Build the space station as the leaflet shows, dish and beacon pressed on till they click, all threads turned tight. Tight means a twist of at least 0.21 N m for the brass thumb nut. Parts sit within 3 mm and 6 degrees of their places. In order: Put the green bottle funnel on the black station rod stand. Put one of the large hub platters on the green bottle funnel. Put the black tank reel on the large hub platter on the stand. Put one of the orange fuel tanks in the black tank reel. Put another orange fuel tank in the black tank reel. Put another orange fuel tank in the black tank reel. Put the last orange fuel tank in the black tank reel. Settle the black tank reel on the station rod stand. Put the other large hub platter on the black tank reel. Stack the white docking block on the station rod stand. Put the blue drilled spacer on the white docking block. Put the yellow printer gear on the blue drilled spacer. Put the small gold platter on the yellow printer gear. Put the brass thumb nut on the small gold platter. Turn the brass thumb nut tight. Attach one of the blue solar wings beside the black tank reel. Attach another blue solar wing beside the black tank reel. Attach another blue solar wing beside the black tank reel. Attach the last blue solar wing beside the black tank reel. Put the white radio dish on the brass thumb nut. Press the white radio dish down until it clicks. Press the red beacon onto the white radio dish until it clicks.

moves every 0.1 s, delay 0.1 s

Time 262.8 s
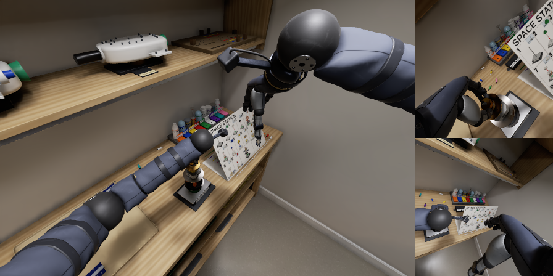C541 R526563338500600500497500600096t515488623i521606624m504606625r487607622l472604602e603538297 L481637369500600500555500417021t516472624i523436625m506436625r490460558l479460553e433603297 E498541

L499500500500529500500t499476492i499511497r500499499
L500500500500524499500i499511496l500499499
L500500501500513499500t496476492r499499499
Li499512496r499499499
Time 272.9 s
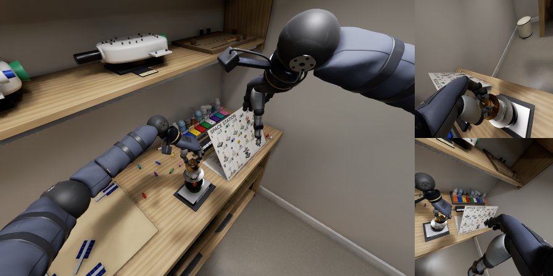C541 R526563338500600500497500600096t515488623i521606624m504606625r487607622l472604602e603538297 L481637368500600499403499476017t519468624i525438625m505432626r490457556l478458551e416594299 E498541

Lt500502500i500497500m500498500
Lt500503500i500496500m500497500
Lt499507500i500492500m500495500r500501501l500501501
Lt497508500i500492500m500495499r500500503l500500503
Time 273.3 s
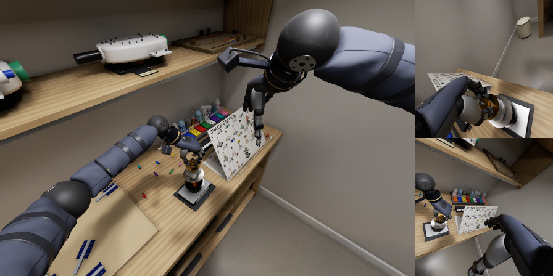C541 R526563338500600500497500600096t515488623i521606624m504606625r487607622l472604602e603538297 L481637368499600499403499477024t519471624i525435625m505429626r490457556l478458551e416594299 E498541

L500499500i499494500m501499499r500502506l501502505
Lt497504500m501502500r500501503l500501503
Lr500503504l501502505
L500497500r500502504
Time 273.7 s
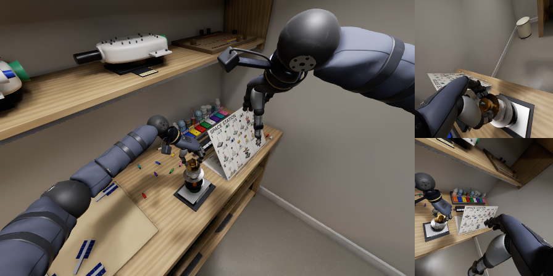C541 R526563338500600500497500600096t515488623i521606624m504606625r487607622l472604602e603538297 L481637368499600499403499477036t516478624i524428625m506427625r490459561l478460555e416593299 E498541

L500489500t499500500
L500483500
L500482500r500499501l500500501
L500486500r500499501
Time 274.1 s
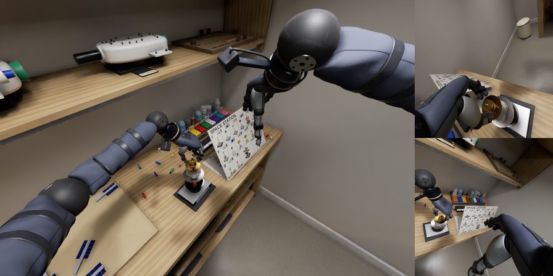C541 R526563338500600500497500600096t515488623i521606624m504606625r487607622l472604602e603538297 L481632368500600499403499477036t515479624i524428625m506428626r490461565l479461559e416592299 E498541

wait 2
L500500500
hold
Lt500501500i500499500
Lt500506502i499492502m499507495
Lt499517502i496481502m499519482
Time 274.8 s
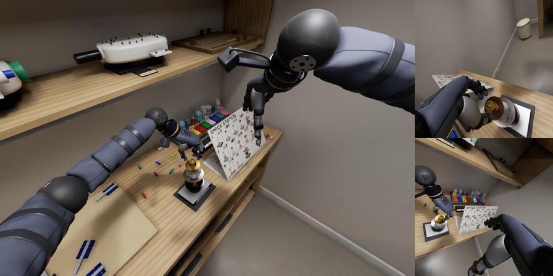C541 R526563338500600500497500600096t515488623i521606624m504606625r487607622l472604602e603538297 L481630368499600499403499477036t515479624i524428625m506428626r490460566l478461560e415591300 E498541

Lt500527500i495473499m499527464
Lt500527497i494476496m500520458
Li495485497m501509472
Lm501501485
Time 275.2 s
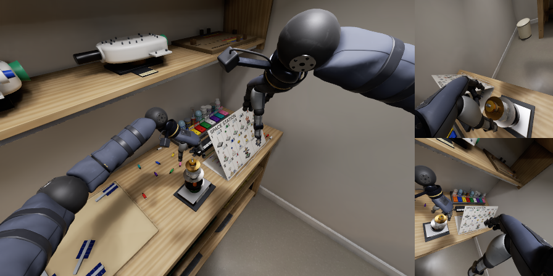C541 R526563338500600500497500600096t515488623i521606624m504606625r487607622l472604602e603538297 L481630368499600499403499477061t515504625i519401626m505455590r490460566l478461560e415591300 E498541

hold
Lm500500496
L497502497500501500500t500489501i499505501
L490506489499503500500t500484500i499512501m500500499
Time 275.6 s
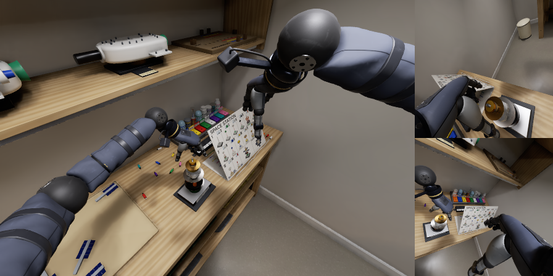C541 R526563338500600500497500600096t515488623i521606624m504606625r487607622l472604602e603538297 L481630368499600499403499477071t515512623i516395624m506456575r490460566l478461560e415591300 E498541

L481512481499506500500t500485499i500512501
L473517473500508500500t500489493i500508499
L468519469500509499500t501488486i500509490
L466520467499510499500t501490485i500511484
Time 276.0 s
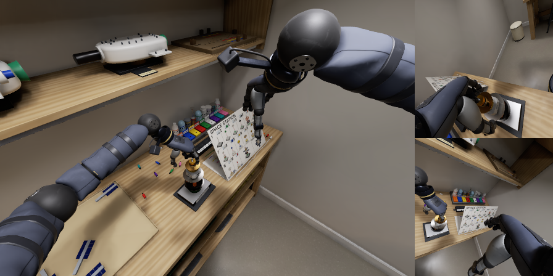C541 R526563338500600500496500600096t515488623i521606624m504606625r487607622l472604602e603538297 L474634360499600499401499484047t515494622i515409626m506456574r490460566l478461560e408594295 E498541

L466521467499510500500t501489489i501511484
L467522466499510501500t501489495i502509491
L468521467498510500500t501492498i502510497e474502475
L467521467498510500500i501509499
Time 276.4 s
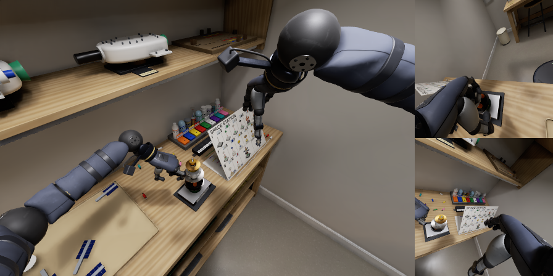C541 R526563338500600500496500600096t515488623i521606624m504606625r487607622l472604602e603538297 L460644346499600498400499499025t516480607i516423609m506456574r490460566l478461560e395599283 E498541

L467521467499510500500t501494500
L467521466499511500500t500496500
L467521467499511500500t499502499i500503499m500500499l501500499
L467521467499510500500t499504500i500502500m500500501l501500500
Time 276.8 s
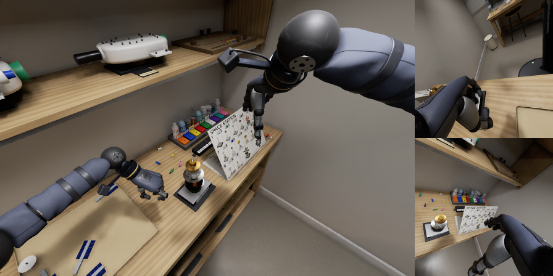C541 R526563338500600500497500600096t515488623i521606624m504606625r487607622l472604602e603538297 L445653331499600497401500515014t517473607i517432608m506456574r490460566l478461560e385599272 E498541

L467521467499510500500t500499500i500502500m500500501
L467521467499510500500m500500501
L467522467499510501500
L467521467499510501500t501496498i501506498m500500498r500500499l500500499
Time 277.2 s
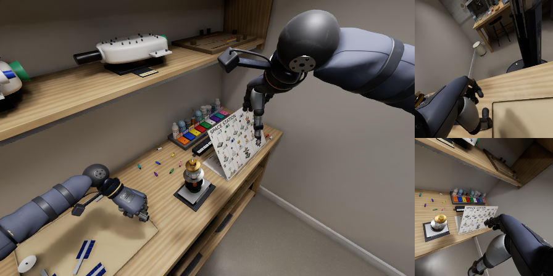C541 R526563338500600500497500600096t515488623i521606624m504606625r487607622l472604602e603538297 L431662317499600496404500530013t517473607i517434608m506457575r490460566l479461560e377598260 E498541

L467521467499510501500t501500500i500501500m500500499r500500501l499500500
L467521467499510500500t500497499i500503499r500500499l500500499
L467521467499510500500t500501501i500498501m500500501r500500501l500500501
L467521467499510501500l501500500
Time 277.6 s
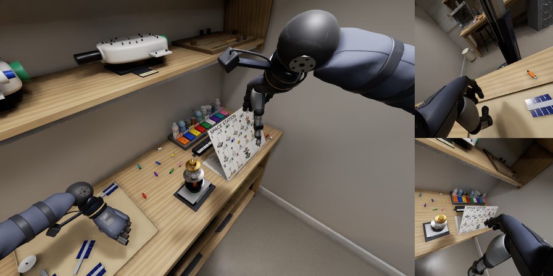C541 R526563338500600500497500600096t515488623i521606624m504606625r487607622l472604602e603538297 L417671303498600496410500544009t518471606i518436607m506457573r490460566l478461559e372595251 E498541

L467521467499510501500
L468520468499510500500
L472518471499509500500
L479514478499507501500e496494494
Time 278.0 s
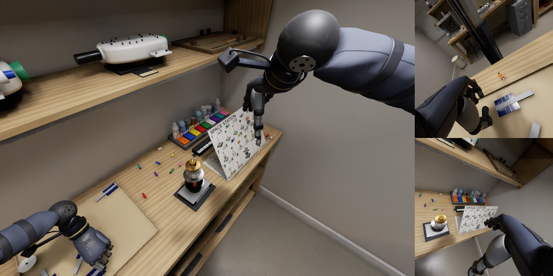C541 R526563338500600500497500600096t515488623i521606624m504606625r487607622l472604602e603538297 L402680288497600495418500557010t517471606i518435608m506457574r490460566l479461559e369592244 E498541

L486509485500504501500
L493503494
hold
hold
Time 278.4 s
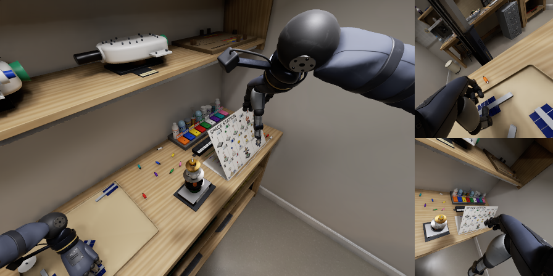C541 R526563338500600500497500600096t515488623i521606624m504606625r487607622l472604602e603538297 L396684281496600495422500562010t517471606i518435608m506457574r490460566l479461559e367590242 E498541

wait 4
L501500500
hold
hold
L495506494
L490513488
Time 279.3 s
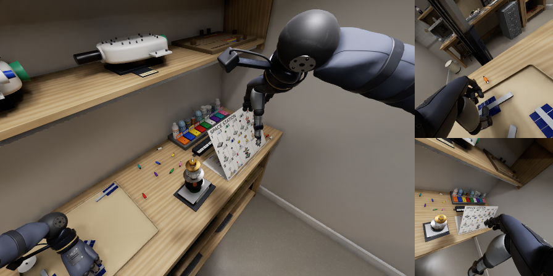C541 R526563338500600500497500600096t515488623i521606624m504606625r487607622l472604602e603538297 L396684281496600495422500562010t517471606i518435608m506457574r490460566l479461559e367590242 E498541

L488517486499500500500
L491518489t500496500i500504500
L495518493t500495500i500505500
L498516497i500505500
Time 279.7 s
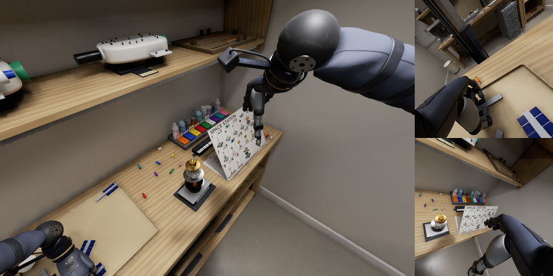C541 R526563338500600500496500600096t515488623i521606624m504606625r487607622l472604602e603538297 L392691277496600494422500562010t517471606i518436608m506457574r490460566l479461559e368592240 E498541

L500510499t500497500i501505500
Li501505500
Lt500498500
Lt500502500i500501500
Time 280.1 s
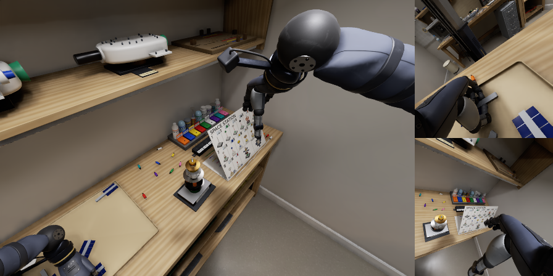C541 R526563338500600500497500600096t515488623i521606624m504606625r487607622l472604602e603538297 L391695276496600494422500562002t518467606i519441608m506457574r490460566l479461559e369595241 E498541

Lt500499499i500502499m500500499r500500499l500500499
Lt500497498i500503498m500500497r500500497l500500497
Ll501500497
Lt501496498i501504498m500500497r500500497
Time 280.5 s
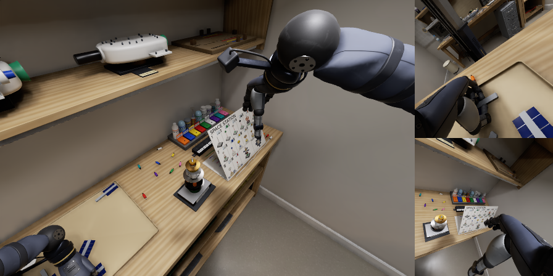C541 R526563338500600500497500600096t515488623i521606624m504606625r487607622l472604602e603538297 L391695276496600494422500562002t517466606i519442607m506457573r490460565l479461558e369595241 E498541

Lm500500497r500500497l501499497
Li501504499m500500497
L499499501t500497499m500500497r500500497
L499492500m500500497r500500497l500500498
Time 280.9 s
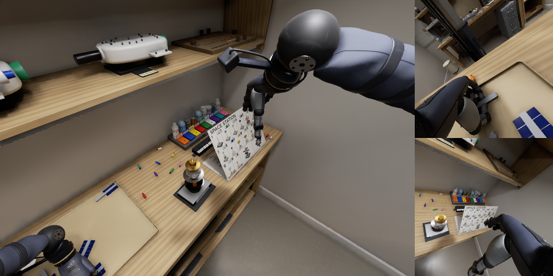C541 R526563338500600500497500600096t515488623i521606624m504606625r487607622l472604602e603538297 L391695276496600494422500562001t518466605i519442607m506457569r490460561l479460555e369595241 E498541

L501484501
L505478507500498500500t500496499i500505498m500500497r500499497l500500498
L510476515500494500500
L517480528500488500500
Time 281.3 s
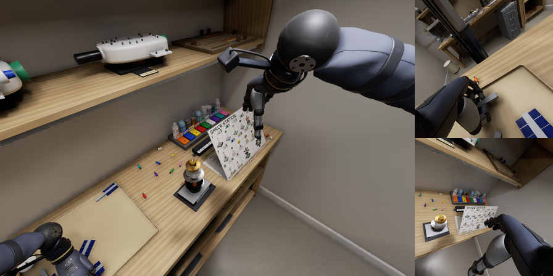C541 R526563338500600500497500600096t515488623i521606624m504606625r487607622l472604602e604538297 L392690277496600494421500561001t518466606i519443608m506457566r490460558l479460553e368591240 E498541

L523485539500484500500m500499498r499499499l500499499
L527487545500482499500
L528487545500481499500
L528487545500481500500m500499500r500498499l500499500e510510520
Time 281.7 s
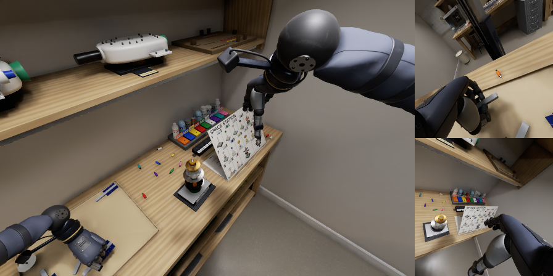C541 R526563338500600500497500600096t515488623i521606624m504606625r487607622l472604602e603538297 L401682292497600493410501543002t518466606i518443608m506456563r490459557l478459551e369593245 E498541

L528486544500482500500e510508521
L528486544500482500500e511508520
L528487545500481500500e512508520
L528487545501481499500
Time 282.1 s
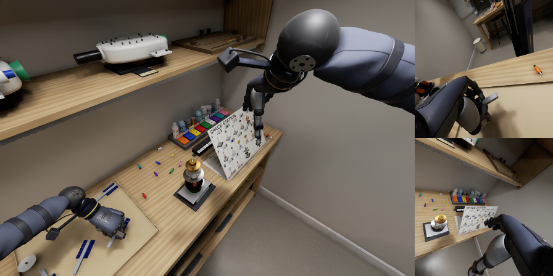C541 R526563338500600500497500600096t515488623i521606624m504606625r487607622l472604602e603538297 L413676311499600492401501516002t518466606i518443608m506455563r490457556l478458551e374597253 E498541

L528487545501481499500
L528487545501481500500
L528487544500481500500
L528486544500481500500
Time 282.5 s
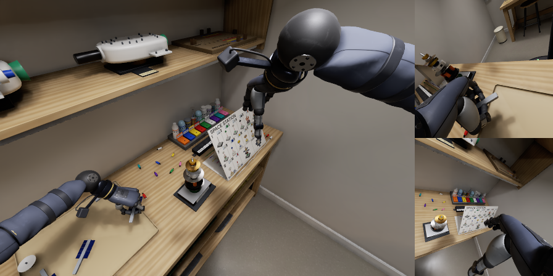C541 R526563338500600500497500600096t515488623i521606624m504606625r487607622l472604602e603537297 L425671331502600493401501488002t518466606i518443608m506455563r490457556l478458551e380601263 E498541

L528486545501481500500
L528487545501482500500
L527487544501482500500
L528487544501481500500e522496527
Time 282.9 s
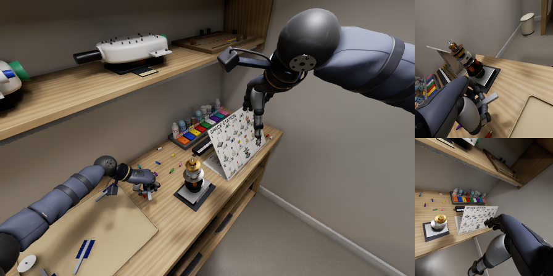C541 R526563338500600500497500600096t515488623i521606624m504606625r487607622l472604602e603537297 L437665351504600493408501461002t518466606i518443608m506455563r490457556l478458551e389602274 E498541

L529487544501481500500
L530487543501481500500
L530489540500481500500
L529491534501483500500
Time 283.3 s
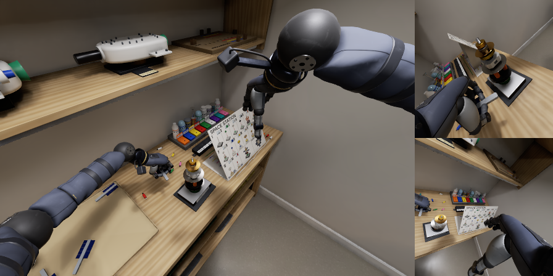C541 R526563338500600500497500600096t515488623i521606624m504606625r487607622l472604602e603537297 L448660368506600495420502440002t518466606i518443608m506455563r490457556l478458551e400601286 E498541

L528494526501486500500
L525498514501489500500
L521501504501492500500
L513502499
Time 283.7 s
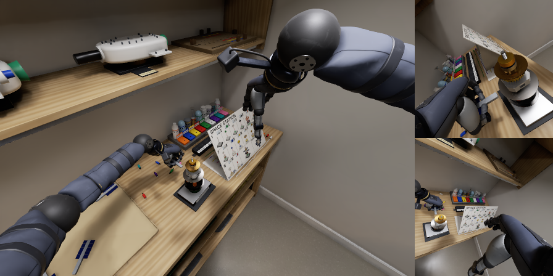C541 R526563338500600500497500600096t515488623i521606624m504606625r487607622l472604602e603537297 L462656382507600497438502422002t518466606i518443608m506455563r490457556l478458551e411599293 E498541

hold
hold
hold
hold
hold
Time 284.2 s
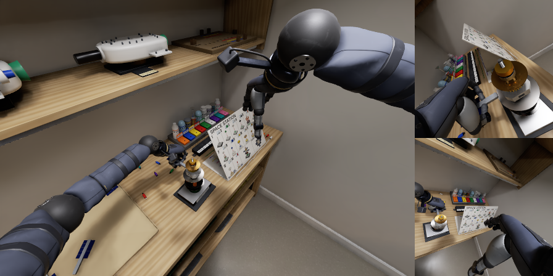C541 R526563338500600500497500600096t515488623i521606624m504606625r487607622l472604602e603537297 L465657382507600498441503420002t518466606i518443608m506455563r490457556l478458551e412600293 E498541

hold
R498501500499500501500
R495504500498500503500
R491507501497500506500e499502501
R486509500496501509500e500503501
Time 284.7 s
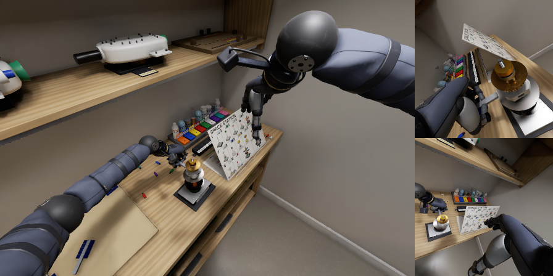C541 R524564338497600498496502600096t515488623i521606624m504606625r487607622l472604602e603538298 L465657382507600498441503420002t518466606i518443608m506455563r490457556l478458551e412600293 E498541

R482513496493502512500e500504501
R477518491490502515500e499507502
R472519488487502517500e499509503
R468520484485503520500e499511503
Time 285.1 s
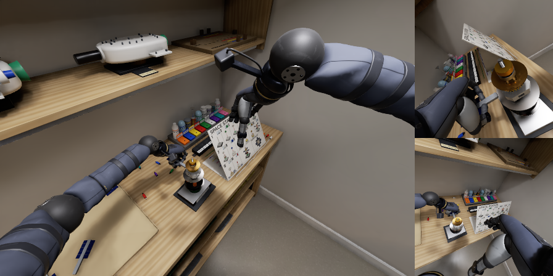C541 R515571335478597486498514599096t515488623i521606624m504606625r487607622l472604602e603540298 L465657382507600498441503420002t518466606i518443608m506455563r490457556l478458551e412600293 E498541

R466520481482506522500e499513503
R464518478478508524500e499514503
R463515476474510525500e501514502
R463511475471512526500e500516502
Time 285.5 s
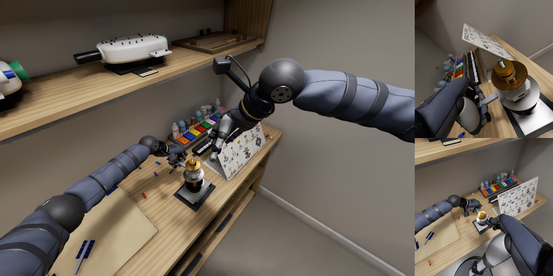C541 R498578326446576464498542591096t515488623i521606624m504606625r487607622l472604602e603546300 L465657382507600498441503420002t518466606i518443608m506455563r490457556l478458551e412600293 E498541

R464507476467515527500e499519502 Li501506497
R465502479463517527500e499521502
R468499483459519526500e500521502
R472497489455522525500e501520500
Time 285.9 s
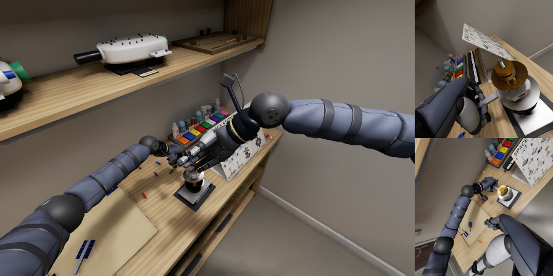C541 R482579316415526454491580560096t515488623i521606624m504606625r487607622l472604602e602553301 L465657382507600498441503420002t518466606i518443608m506455563r490457556l478458551e412600293 E498541

R477497497451524524500e501521499
R482499506448525523500e499523499
R487503510444526522500e499524498
R492508506438525521500
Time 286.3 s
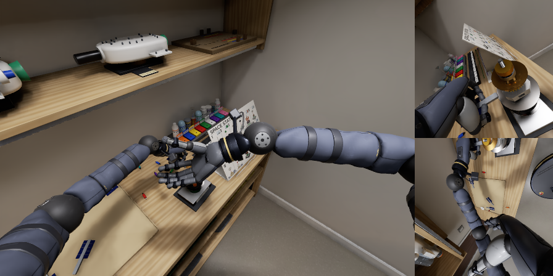C541 R472576317405470491470595497096t515488623i521606624m504606625r487607622l472604602e602562301 L465657382507600498441503420002t518466606i518443608m506455563r490457556l478458551e412600293 E498541

R495506506436524521500
R498495518440524523500
R501488532445526524500
R506493538447526524500e492517501
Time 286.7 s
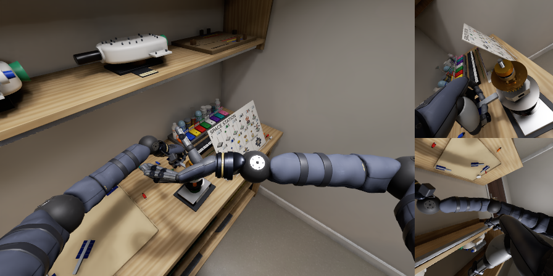C541 R471575326427464558432548444096t515488623i521606624m504606625r487607622l472604602e601573300 L465657382507600498441503420002t518466606i518443608m506455563r490457556l478458551e412600293 E498541

R511503537448525524500e492515501
R516513533450525523500e492518499
R518521527451525522500e492518499
R519528520453525522500e491517499
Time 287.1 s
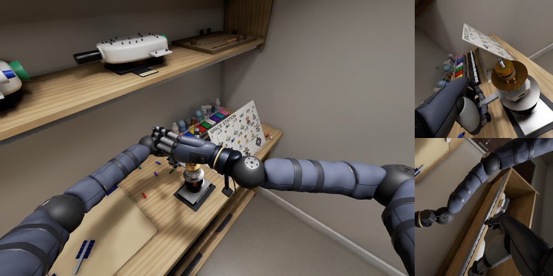C541 R477580343463507593408481465096t515488623i521606624m504606625r487607622l472604602e598580300 L465657381507600498441503420002t518466606i518443608m506455563r490457556l478458551e412600293 E498541

R520533513455526520500e492516499
R520536506457525518500e492515498
R519537500460525516500e492515498
R519537494464525514500e492514498
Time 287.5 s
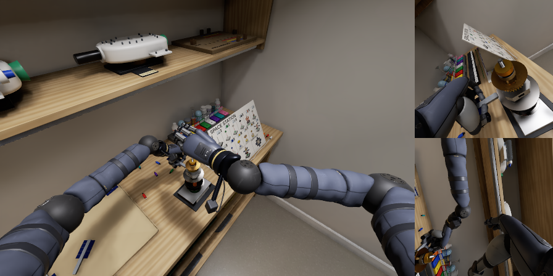C541 R486594347484555582415451517096t515488623i521606624m504606625r487607622l472604602e594586299 L465657382507600498441503420002t518466606i518443608m506455563r490457556l478458551e412600293 E498541

R518536488467524511500e493513498
R517533485469523509500e493513497
R516530482472521507500e493511497
R515526481476520505500e494509498
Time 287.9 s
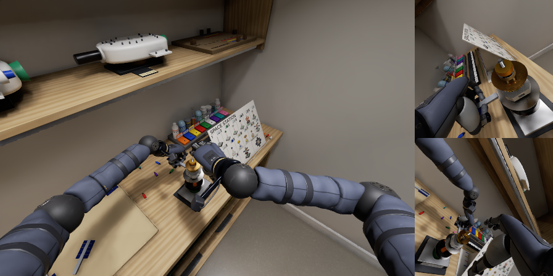C541 R495613340496590543442462573096t515488623i521606624m504606625r487607622l472604602e591593298 L465657382507600498441503420002t518466606i518443608m506455563r490457556l478458551e412600293 E498541

R514522481479518503500e494508498
R512518481482516502500e495508498
R510515482484514501500e495507499
R508512485487511500500e496505499
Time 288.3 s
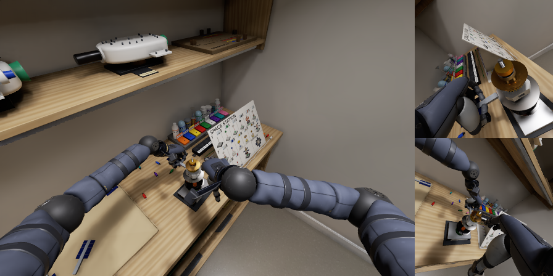C541 R501623331499599515466486593096t515488623i521606624m504606625r487607622l472604602e589597296 L465657382507600498441503420002t518466606i518443608m506455563r490457556l478458551e412600293 E498541

R507509488490509500500e497504499
R506506490493507500500
R504504493495504499500
R502502497498502499500
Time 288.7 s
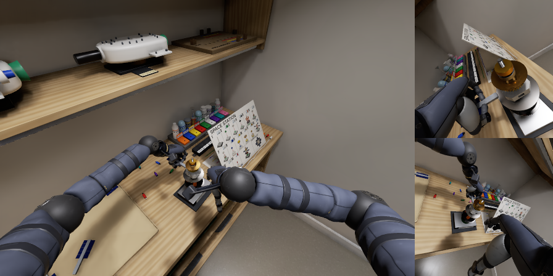C541 R504626325500600501478499597096t515488623i521606624m504606625r487607622l472604602e588599296 L465657381507600498441503420002t518466606i518443608m506455563r490457556l478458551e412600293 E498541

hold
hold
R496510497500499500500
R492521495500498500500
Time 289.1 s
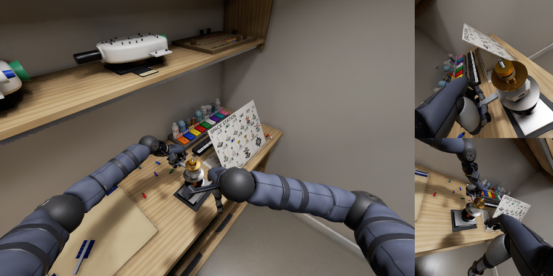C541 R504627325500600500479500598096t515488623i521606624m504606625r487607622l472604602e588599296 L465657382507600498441503420002t518466606i518443608m506455563r490457556l478458551e412600293 E498541

R489532493500497500500
R487539492500497500500
R486542491500497500500e493515491
R486539492500497500500
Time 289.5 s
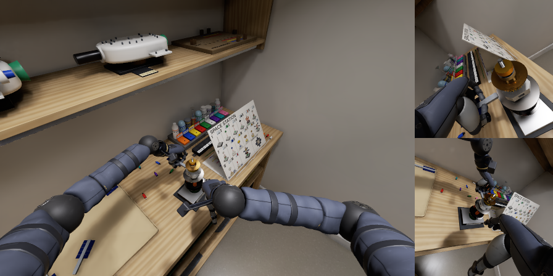C541 R499642322500600500475500597096t515488623i521606624m504606625r487607622l472604602e586605292 L465657382507600498441503420002t518466606i518443608m506455563r490457556l478458551e412600293 E498541

R489531493
R492522494500498501500
R497511497
R499503499
